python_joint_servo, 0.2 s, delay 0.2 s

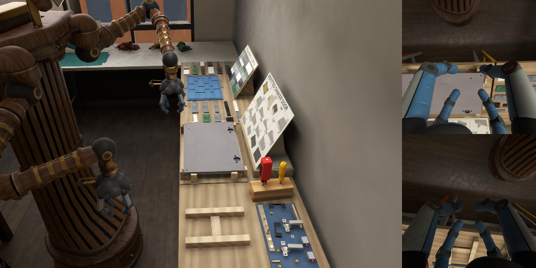R joints 83 74 -93 126 76 -96 -27, 502 -412 171, 0 0 -100, 34 94 0, 50, tips 0 -35 179, 35 0 179, 0 35 179, -34 0 179. L joints 66 108 -106 132 93 -66 32, 507 300 219, 0 0 -100, -86 50 0, 76, tips 0 48 179, 47 0 179, 0 -48 178, -47 0 179. Torso joints 401. Base. Camera 1018 -1151 1097, -19 80 -57, 97 23 -1
right.servo_j([1.457, 1.297, -1.626, 2.207, 1.319, -1.684, -0.476])
right.gripper.move(0.050)
right.move_thumb(0.000, -0.035, 0.179)
right.move_index(0.035, 0.000, 0.179)
right.move_middle(0.000, 0.035, 0.179)
right.move_ring(-0.034, 0.000, 0.179)
left.servo_j([1.147, 1.889, -1.853, 2.296, 1.631, -1.150, 0.565])
left.gripper.move(0.076)
left.move_thumb(0.000, 0.048, 0.179)
left.move_index(0.047, 0.000, 0.179)
left.move_middle(0.000, -0.048, 0.178)
left.move_ring(-0.047, 0.000, 0.179)
torso.move(0.401)
base.move(0.000, 0.000, 0.000)

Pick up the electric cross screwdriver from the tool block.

right.servo_j([1.453, 1.296, -1.626, 2.201, 1.319, -1.684, -0.479])
right.move_thumb(0.000, -0.034, 0.178)
right.move_index(0.036, 0.000, 0.179)
left.servo_j([1.143, 1.887, -1.855, 2.291, 1.633, -1.151, 0.563])
left.move_index(0.048, 0.000, 0.179)
left.move_middle(0.000, -0.048, 0.179)
left.move_ring(-0.048, 0.000, 0.179)
base.move(0.043, -0.038, 0.059)
